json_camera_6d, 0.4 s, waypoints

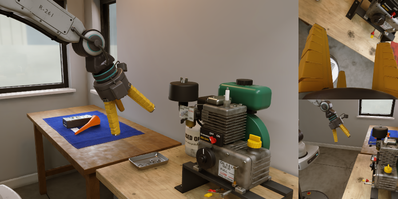R -53 55 763, 39 78 48, 92 -32 -23, 101. Camera 1346, 0 -98 -20
{"arm": {"position": [-0.053, 0.055, 0.763], "rotation": [0.024, -0.534, 0.845, 0.921, -0.316, -0.226], "gripper": 0.101}}

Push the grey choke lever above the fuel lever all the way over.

{"done": true}
